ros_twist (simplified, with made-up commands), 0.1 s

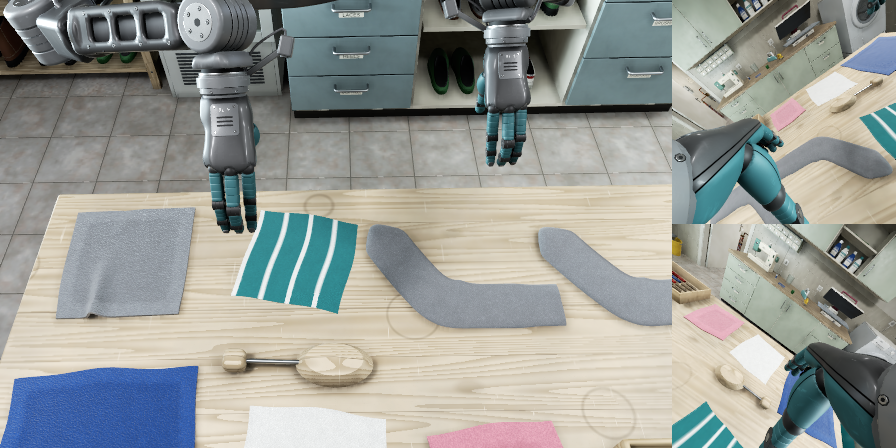R 636 -15 307, 0 0 -100, 100 0 0, 96, tips 15 -12 123, 21 106 124, 4 106 125, -13 107 122. L 493 353 255, 0 0 -100, -100 0 0, 96, tips 15 12 123, 21 -106 124, 4 -106 125, -13 -107 122. Base. Camera 1162 93 932, -59 1 -80, 4 100 -2

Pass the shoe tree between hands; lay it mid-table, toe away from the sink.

right_twist: {linear: {x: 0.074, y: -0.034, z: -0.080}, angular: {x: 0.00, y: 0.00, z: 0.00}}
right_gripper: {position: 0.096}
right_thumb: {thumb_x: 0.000, thumb_y: 0.030, thumb_z: 0.010}
right_index: {index_x: 0.000, index_y: -0.030, index_z: 0.010}
right_middle: {middle_x: 0.000, middle_y: -0.040, middle_z: 0.000}
right_ring: {ring_x: 0.000, ring_y: -0.030, ring_z: 0.000}
left_twist: {linear: {x: 0.000, y: 0.000, z: 0.000}, angular: {x: 0.00, y: 0.00, z: 0.00}}
left_gripper: {position: 0.096}
left_thumb: {thumb_x: 0.000, thumb_y: 0.000, thumb_z: 0.000}
left_index: {index_x: 0.000, index_y: 0.000, index_z: 0.000}
left_middle: {middle_x: 0.000, middle_y: 0.000, middle_z: 0.000}
left_ring: {ring_x: 0.000, ring_y: 0.000, ring_z: 0.000}
cmd_vel: {linear: {x: 0.000, y: 0.000}, angular: {z: 0.00}}
